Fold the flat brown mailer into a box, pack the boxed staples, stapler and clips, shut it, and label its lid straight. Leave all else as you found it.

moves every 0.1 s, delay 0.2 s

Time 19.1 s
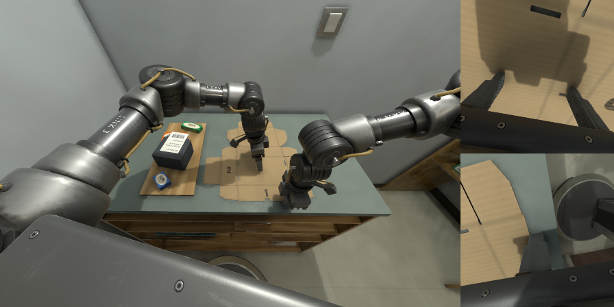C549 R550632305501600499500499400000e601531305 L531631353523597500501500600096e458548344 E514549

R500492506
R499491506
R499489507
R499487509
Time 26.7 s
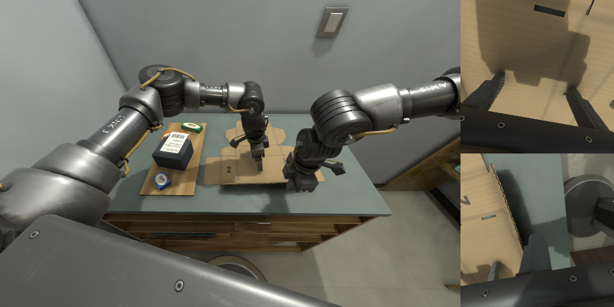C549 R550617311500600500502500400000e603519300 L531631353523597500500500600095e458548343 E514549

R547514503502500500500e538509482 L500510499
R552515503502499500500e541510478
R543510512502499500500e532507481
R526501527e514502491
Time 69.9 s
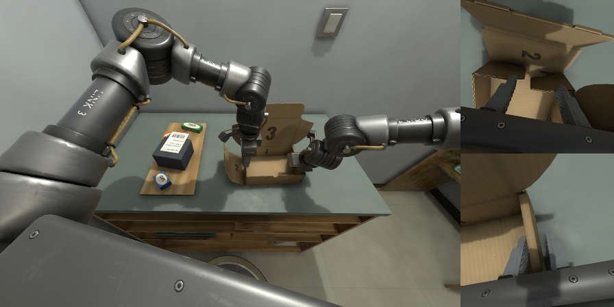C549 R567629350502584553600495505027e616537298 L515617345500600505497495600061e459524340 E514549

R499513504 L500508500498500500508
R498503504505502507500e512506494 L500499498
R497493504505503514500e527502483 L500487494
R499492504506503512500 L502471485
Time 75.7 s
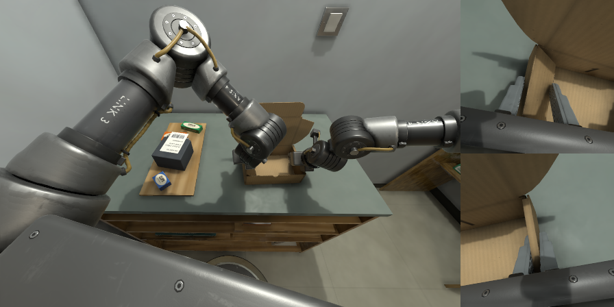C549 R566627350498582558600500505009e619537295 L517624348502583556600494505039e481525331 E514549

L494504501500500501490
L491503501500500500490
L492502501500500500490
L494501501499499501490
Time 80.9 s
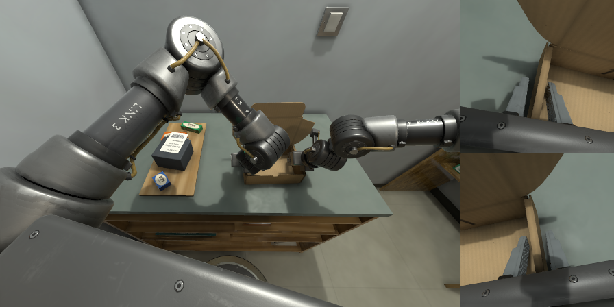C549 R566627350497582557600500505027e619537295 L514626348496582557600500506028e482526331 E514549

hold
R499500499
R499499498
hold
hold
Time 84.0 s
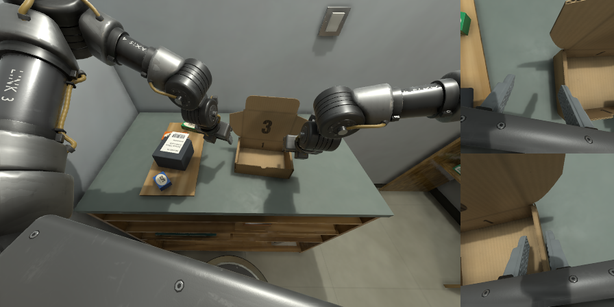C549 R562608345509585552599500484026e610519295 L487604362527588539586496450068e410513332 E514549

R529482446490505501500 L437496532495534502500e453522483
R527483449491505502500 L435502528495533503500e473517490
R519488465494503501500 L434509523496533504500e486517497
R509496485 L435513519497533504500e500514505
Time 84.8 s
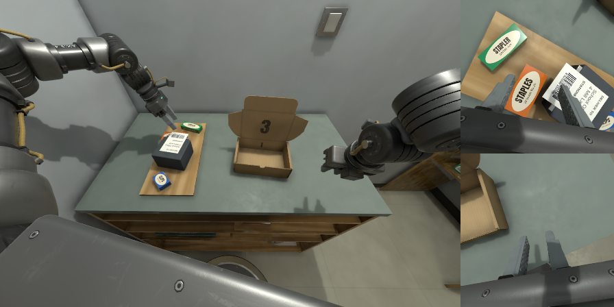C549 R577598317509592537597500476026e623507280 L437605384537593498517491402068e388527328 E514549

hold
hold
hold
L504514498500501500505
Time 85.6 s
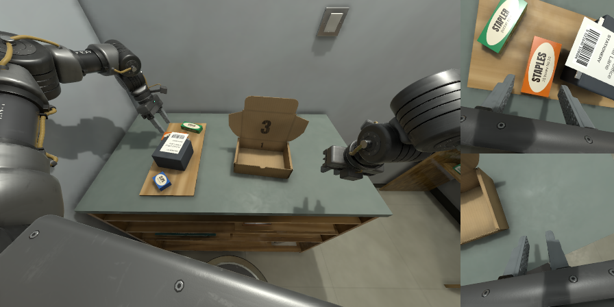C549 R577599317509593536597500475026e623507280 L427614385532594489497490401068e394531331 E514549

L507522496
L505515498
L503509499
hold
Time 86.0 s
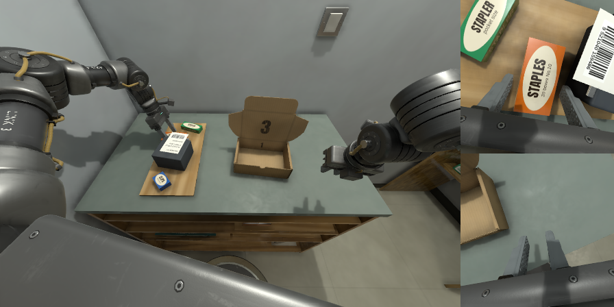C549 R577599317509593536597500475026e623507280 L431625383532594488495489401073e393537333 E514549

hold
hold
L500500500500500500495
hold
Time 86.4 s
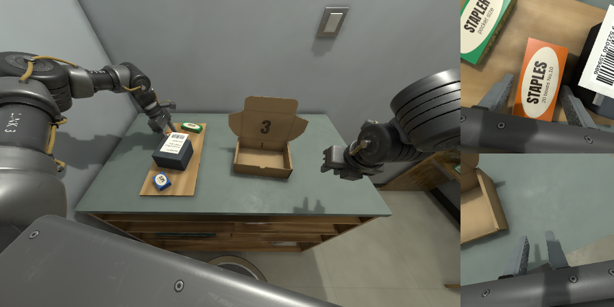C549 R577599317509593536597500475026e623507280 L432627383532594488495490401073e393539333 E514549

hold
hold
L500499500500500500495
hold
L500500500500500500495
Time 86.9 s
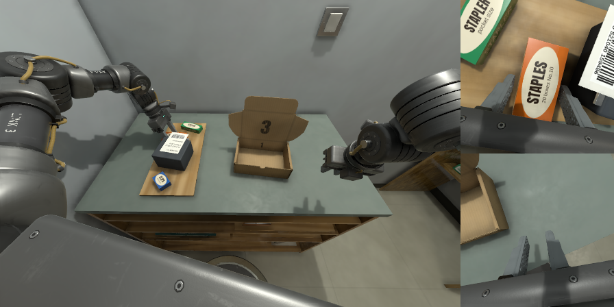C549 R577599317509593536597500475026e623507280 L432627383532594488495489401063e394539333 E514549

hold
L500500500500500500495
hold
L500500500500500500495
L500500500500500500504
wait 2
L497490503
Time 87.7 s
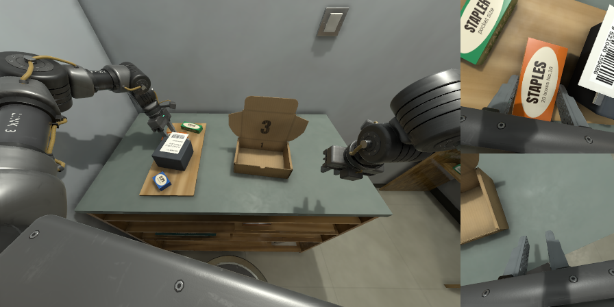C549 R577599317509593536597500475026e623507280 L432627383532594488495489401057e394539333 E514549

L494479508
L491465513
L491457514500499500500
L501451507501491500500
L515453496501482500500
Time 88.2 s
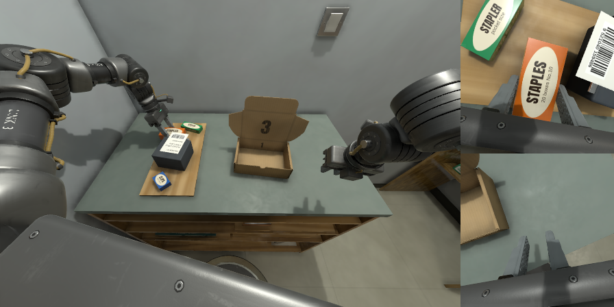C549 R577599317509593536597500475026e623507280 L430620385532594488495489401057e396535333 E514549

L532467483502478500500
L545482474502477500500
L552494471501477500500
L554499471501477500500e497501498
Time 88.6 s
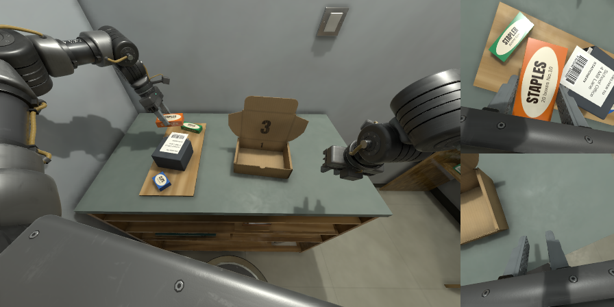C549 R577599317509593536597500475026e623507280 L435602385533594497516491402057e390527328 E514549

L555500471501478500500
L555499470501477500500
L554499469501477500500
L553499469501477500500
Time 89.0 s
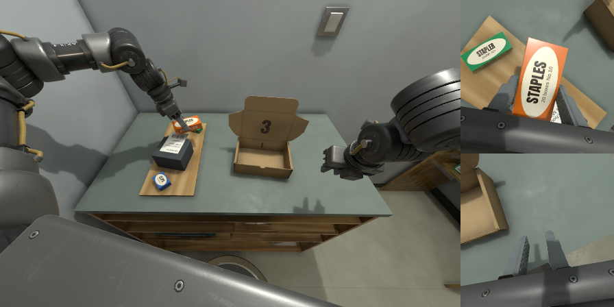C549 R577598317509593536597500475026e623507279 L457601373531595510546494412057e388527327 E514549

L553500470501477501500e548487519
L552500470501477501500e559483518
R501500500 L553501472501477501500e570482515
L554503475500477501500e576484511
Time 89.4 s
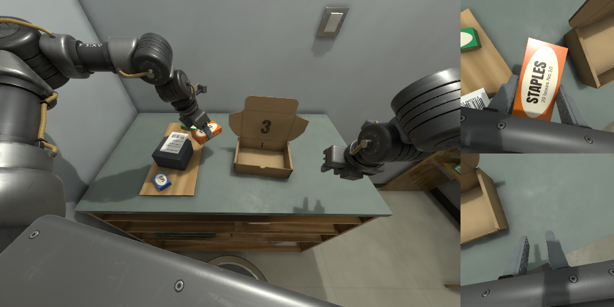C549 R577598317509593536597500475026e623507280 L481601359524595522575496434057e410522336 E514549

L555507483500477501500e584482503
L557512493501477501500e586489498
L556517503501477501500e582503495
L552520508500478501500e575506490
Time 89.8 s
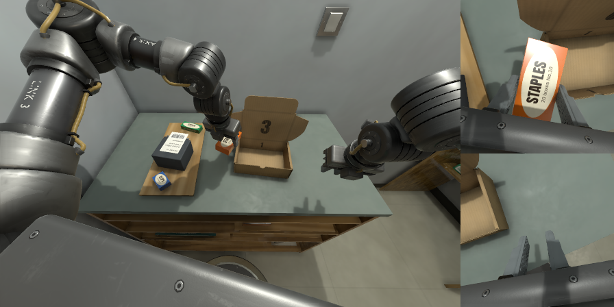C549 R577598317509593536597500475026e623507280 L501603351515595528591498458057e434517339 E514549

L533513507500486500500e548501490
L511504504501495500500
hold
hold
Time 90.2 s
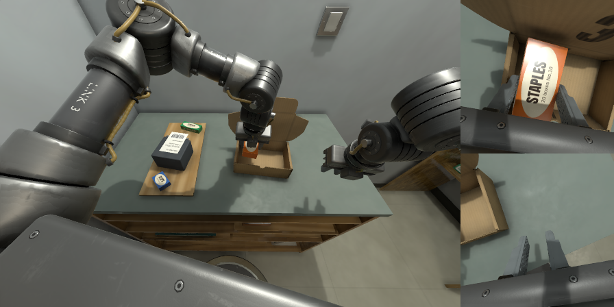C549 R576599317509593536597500475026e622507279 L521610353504595532599500486057e463517335 E514549

L499499500
hold
hold
L501499499
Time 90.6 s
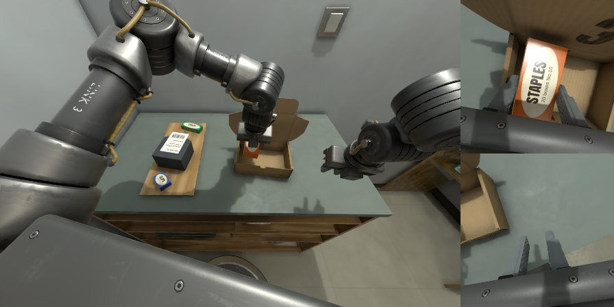C549 R577598317509593536597500475026e623507280 L521610353505595532599500486057e464517335 E514549

hold
L500499500
hold
L501499500
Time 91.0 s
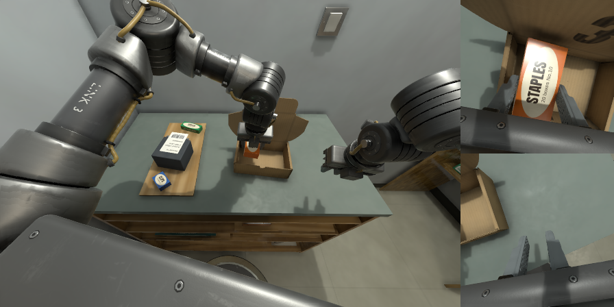C549 R577598317509593536597500475026e623507280 L521610353505595532599500486057e464517335 E514549

hold
L500507499501499500500
L499523499503499499500
L499536499504500499500
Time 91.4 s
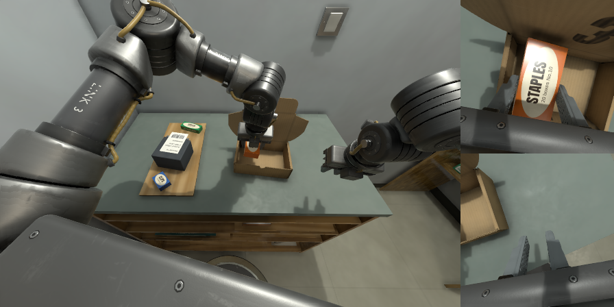C549 R577598317509593536597500475026e623507280 L521610353505595532599500486057e464518335 E514549

L499539500
L499531500
L500521500
L500511499500500500510
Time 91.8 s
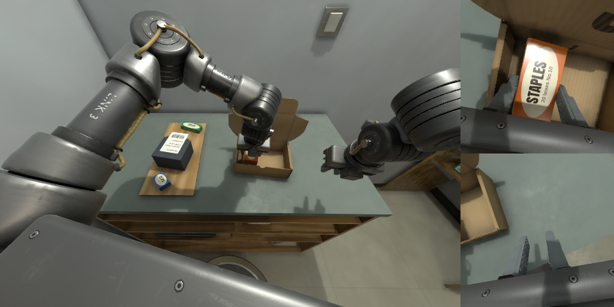C549 R577598317509593536597500475026e623507280 L521622353505593536599500486057e466526337 E514549

L500504499500500500506
hold
hold
hold
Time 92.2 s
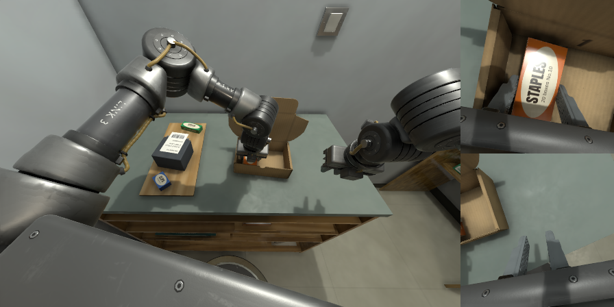C549 R577598317509593536597500475026e623507280 L521628353505593536599500486057e467531338 E514549

hold
hold
hold
L498499500
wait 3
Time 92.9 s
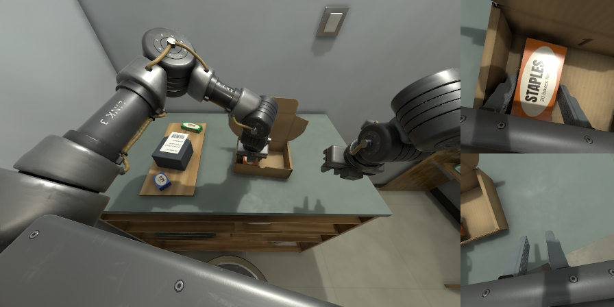C549 R577598317509593536597500475026e623507280 L521628353505593536599500486063e467531338 E514549

L500486500
L500471500e496476495
L500460500
L495460500500498500496
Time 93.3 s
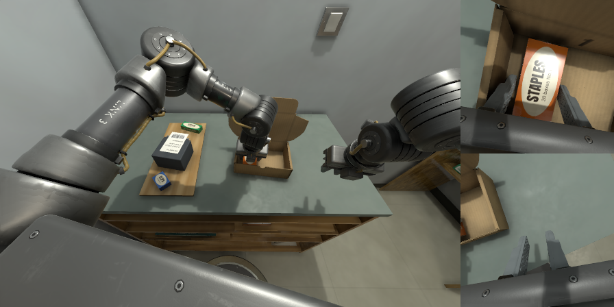C549 R577598317509593536597500475026e623507280 L521626353505593535599500486063e467529338 E514549

L473474503499489500500
L449490507499480500500e469487503
L435500511499475500500e465484501
L433501513499473500500e464488501
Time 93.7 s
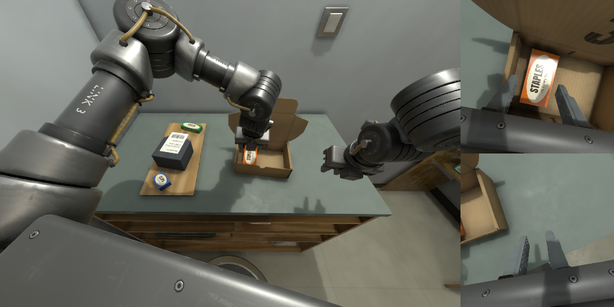C549 R577599318509593536597500475026e622507280 L517612354503593536600500492059e461519337 E514549

L436501518499473500500e461496503
L441501526499473501500
L448503537499473500500
L454505545499474500500
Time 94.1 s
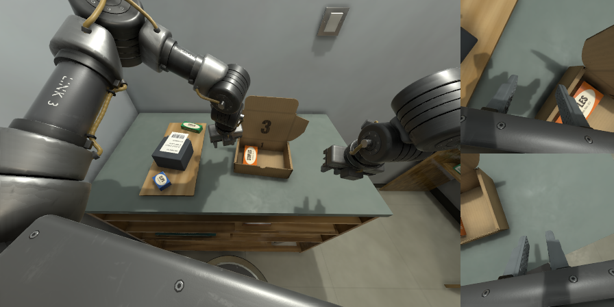C549 R577598317509593536597500475026e623507280 L491611359491594533596499528059e446514337 E514549

L458505549500474500500
L461504551500473500500
L462504550500474500500
L463504551500474500500e512518506
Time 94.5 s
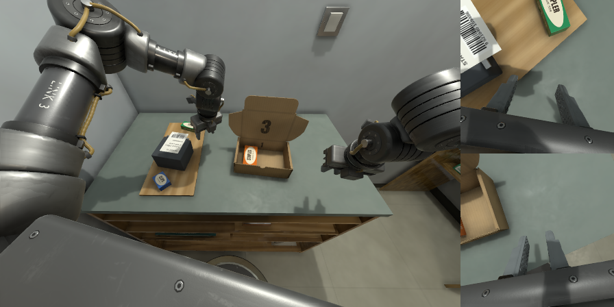C549 R577598317509593536597500475026e623507279 L468613379478594525575500566059e435521340 E514549

L466504547500476500500
L469504544500478500500
L477502533501484500500
L490500516501492500500
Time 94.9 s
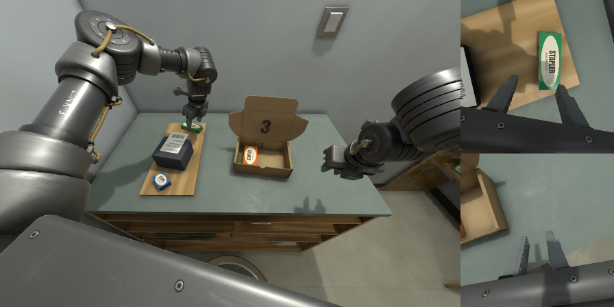C549 R577598317509593536597500475026e623507280 L455615396472595516550501586059e439527342 E514549

L499499504
hold
hold
hold
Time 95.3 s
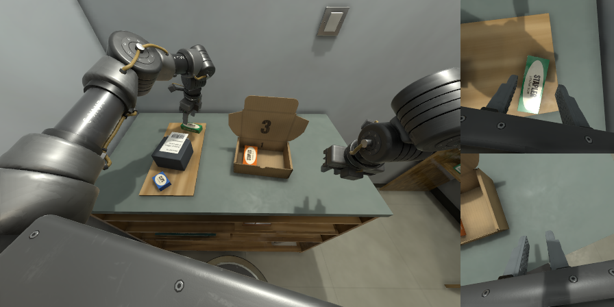C549 R577598317509593536597500475026e623507279 L449616405470595511536500593059e445533343 E514549

hold
L501500501
hold
hold
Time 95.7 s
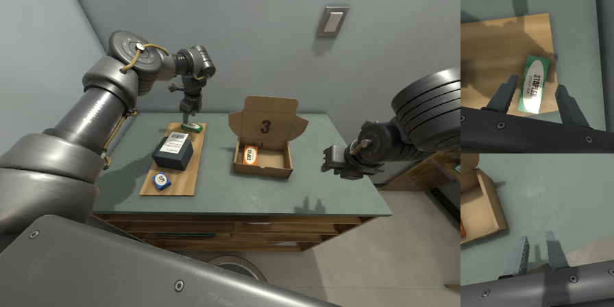C549 R577598317509593536597500475026e623507279 L449616405470595512537500593059e445533343 E514549

hold
L501513497500499500500e501503501
L502524494500497500500
L502527495
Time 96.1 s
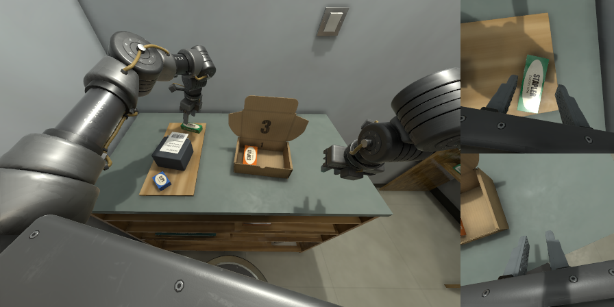C549 R577598317509593536597500475026e623507280 L449616405470595512537500593059e445533343 E514549

L500522498
L500516500
L500510500
hold
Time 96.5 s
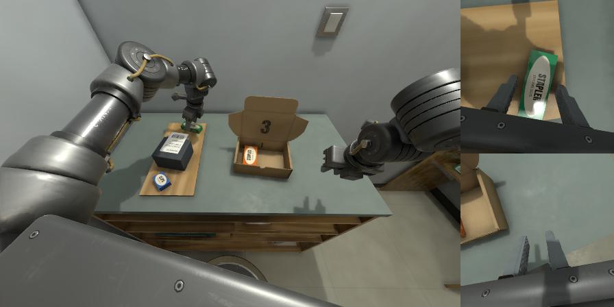C549 R577599317509593536597500475026e623507280 L450625403470595511534500594059e446538344 E514549

hold
L500500500500500500495
hold
hold
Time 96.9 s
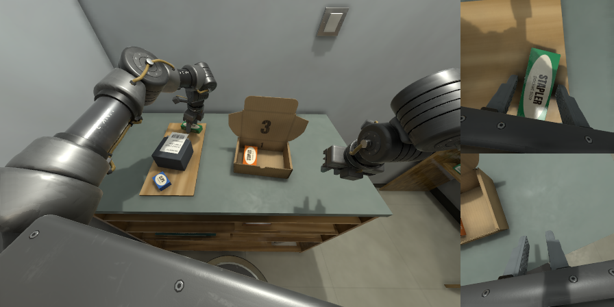C549 R577599317509593536597500475026e623507280 L450628404470595511534500594059e446540344 E514549

L500499499500500500495
hold
L500500500500500500495
L500500500
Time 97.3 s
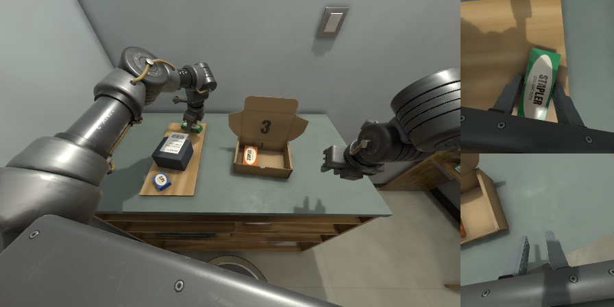C549 R577599317509593536597500475026e623507280 L450628403470595511534500594049e446540344 E514549

L500500500500500500495
hold
L500500500500500500495
hold
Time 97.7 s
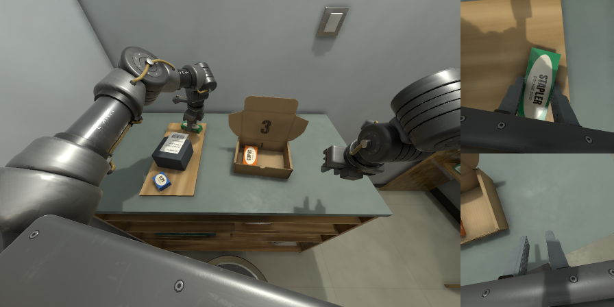C549 R577599317509593536597500475026e623507280 L450628403470595511534500594040e446540344 E514549

L500500500500500500495
hold
L500500500500500500504
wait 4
L499500499
hold
hold
hold
L500487500
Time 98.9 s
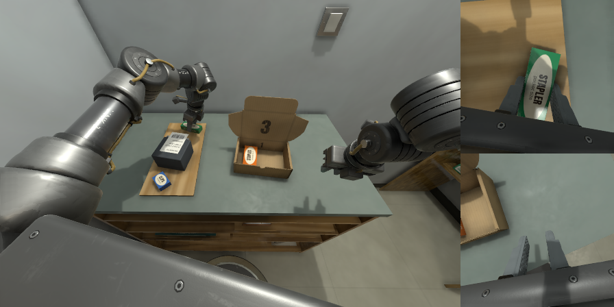C549 R577599317509593536597500475026e623507280 L449628403470595511534500594039e445540344 E514549

L502476496500501500500
L512475480500507500500
L523483461500514500500
L530487451500519500500
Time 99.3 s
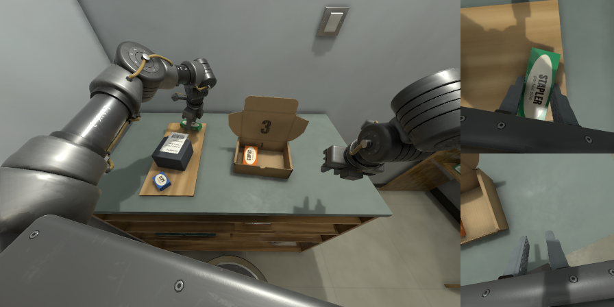C549 R577599317509593536597500475026e623507279 L450622402470595511536500593039e442533343 E514549

L532488449500520500500
L532489450500519500500
L531489450499519500500e501478493
L531490449499519500500e508479493
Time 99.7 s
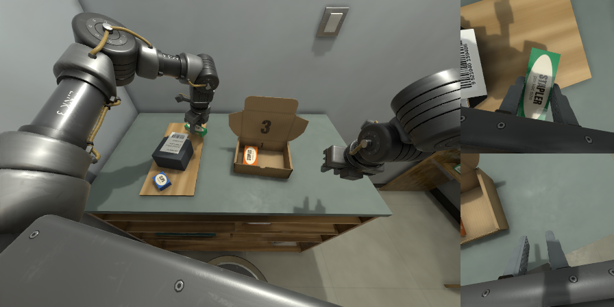C549 R577598317509593536597500475026e623507280 L461617386473594519556499583039e436525341 E514549

L533489449499519500500e516476491
L537490452499519500500e526475489
L541491457499519500500e533479489
L548494467499519500500e538488491
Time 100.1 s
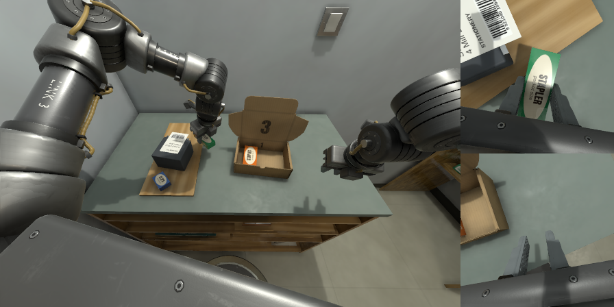C549 R577598317509593536597500475026e623507280 L476612363480594526578499562039e441513337 E514549

L555496479499519500500
L560498490499519500500
L562499497500519500500
L562500500500519500500
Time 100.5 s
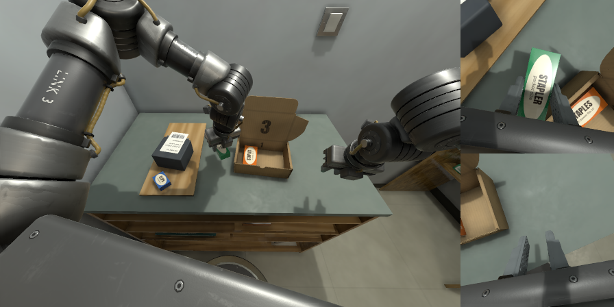C549 R577598317509593536597500475026e623507280 L493610352486594530591500542039e453510335 E514549

L562500501500519499500
L561500501500519499500
L562500502501519499500
L562500502501519499500
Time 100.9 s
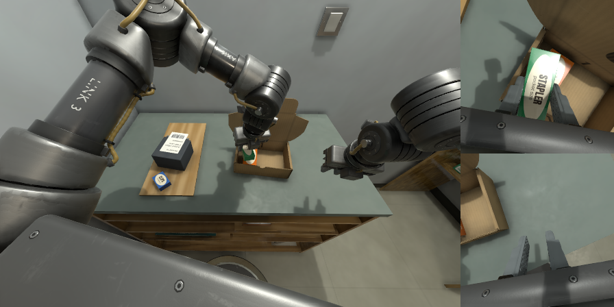C549 R577598317509593536597500475026e622507280 L521610351495595532599500513039e474514330 E514549

L558500501500518499500
L537499501500511500500
L514499500501504500500
hold
